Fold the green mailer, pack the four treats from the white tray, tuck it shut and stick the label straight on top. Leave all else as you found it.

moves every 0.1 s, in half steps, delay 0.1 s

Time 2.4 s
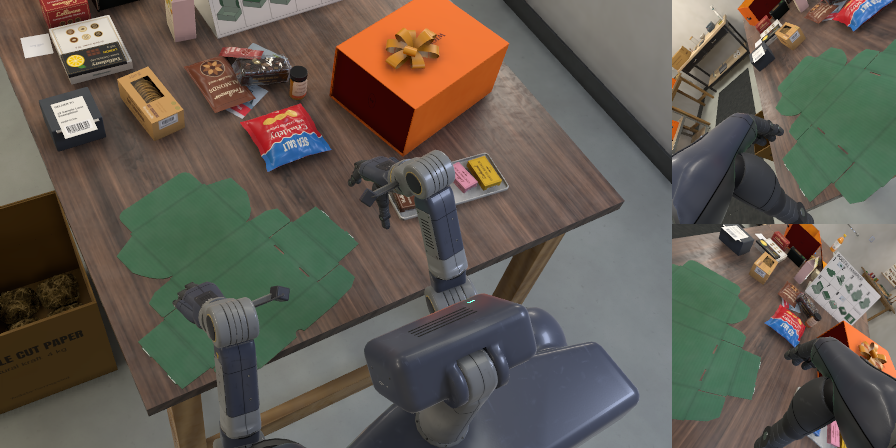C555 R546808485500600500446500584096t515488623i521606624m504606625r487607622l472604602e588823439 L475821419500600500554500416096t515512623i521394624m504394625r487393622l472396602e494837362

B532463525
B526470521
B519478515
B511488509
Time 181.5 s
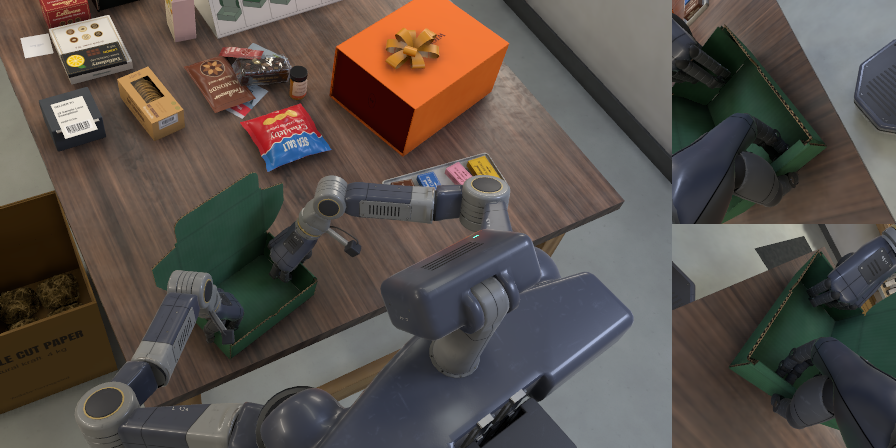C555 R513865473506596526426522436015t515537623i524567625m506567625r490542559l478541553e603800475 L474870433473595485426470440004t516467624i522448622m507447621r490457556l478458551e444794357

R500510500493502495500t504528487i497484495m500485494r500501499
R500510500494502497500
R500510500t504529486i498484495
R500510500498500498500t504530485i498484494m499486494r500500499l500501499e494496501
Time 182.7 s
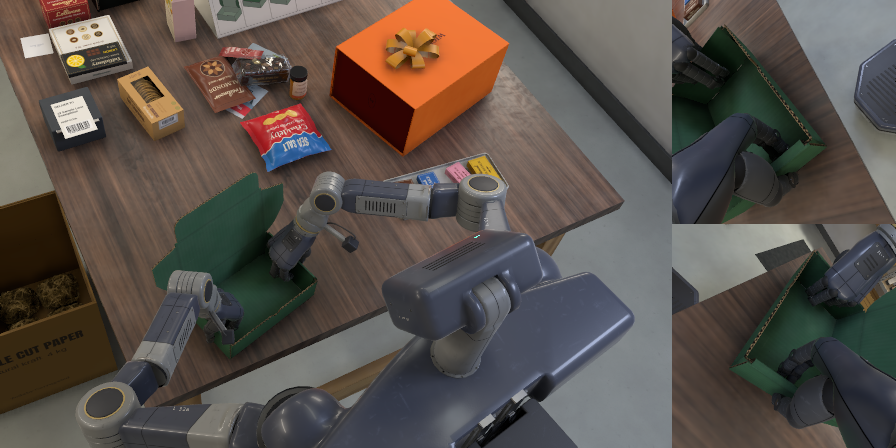C555 R513866473509597522426521436011t515538623i523564625m506564624r490543557l478542552e601799475 L474870433473595485426470440004t516467624i522448622m507447621r490457556l478458551e444793357

R500510500496500501500t502514495i499493498m500494498
R498510500490502502500t502511497i499495499m500496499
R500510500487502504500t501509497i499497499m500498499
R500510500485502506500t501508497i500498499m500499500
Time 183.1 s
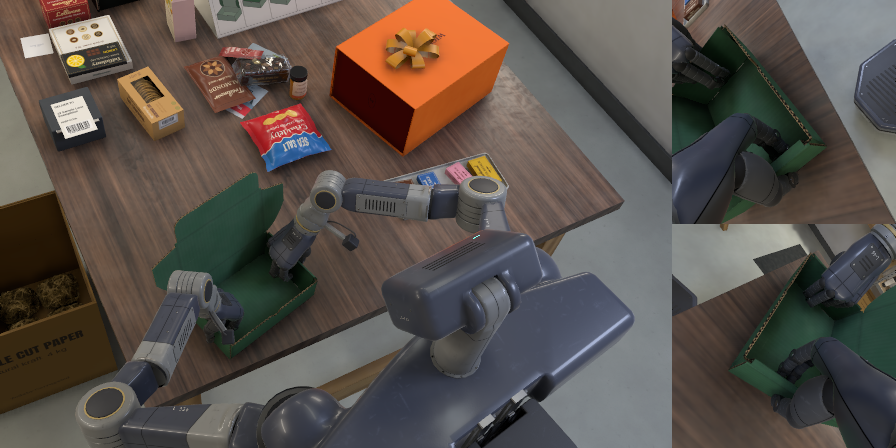C555 R513866473507598517426516435013t515535624i523564625m506564624r490544555l478542550e601801474 L474870433473595485426470440004t516467624i522448622m507447621r490457556l478458551e444793357

R500512502485502506500t501508498i500499500m500501501
R502516502489502504500t501508498
R502520502t501508498i501500500m500501500
Rm500501500
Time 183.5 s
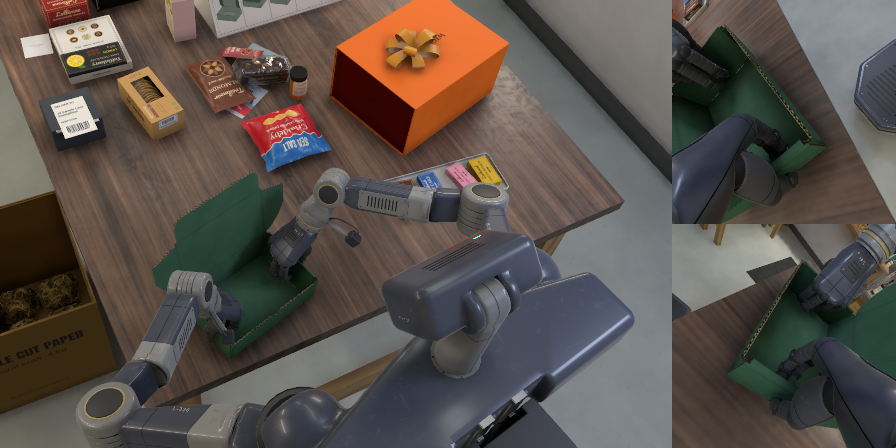C555 R512866473503599511425510435017t515532624i523564625m506565624r490543554l478542550e602803473 L474870433473595485426470440004t516467624i522448622m507447621r490457556l478458551e444793357

Ri500499500
Ri499499500
Rt501509498l501500501
Rr499500503
hold
R504520503t501513496i500497499m500498499r500499503
R502524500496500499500t502520493i499494498m500494498
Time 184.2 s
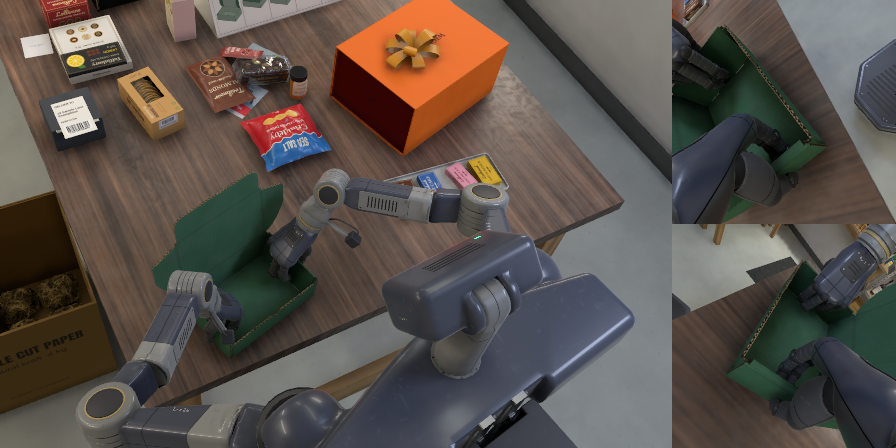C555 R512866473503599512425510435018t515531624i523564625m506565624r490543554l478542551e603803473 L474870433473595485426470440004t516467624i522448622m507447621r490457556l478458551e444793357

R500528498494500499500t502521493i499494498r500500503
R500532498492500499500r499500503
R502534498492500501500
R502534498r500500503
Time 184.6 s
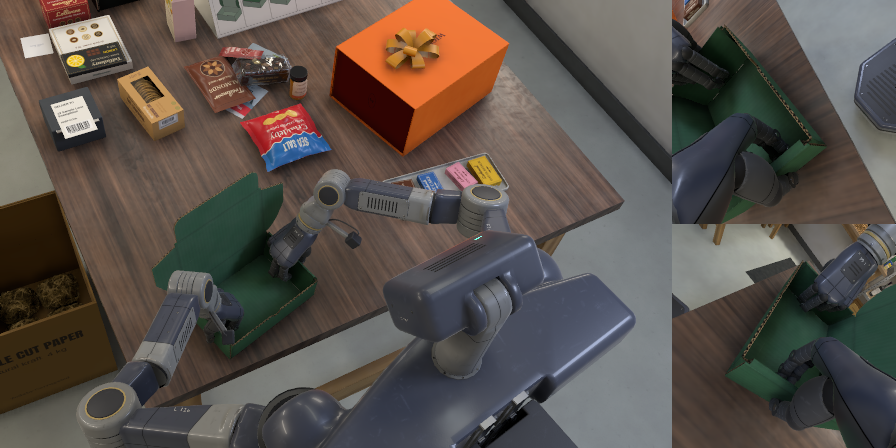C555 R512866472501599512425509434015t515531625i523561624m506561623r490543553l478542551e603804473 L474870433473595485426470440004t516467624i522448622m507447621r490457556l478458551e444794357

hold
hold
R504530501t502527490i500495498m500497498
R506528501t504539481i499489496m500491495
R506526503t505542478i498487495m499489495
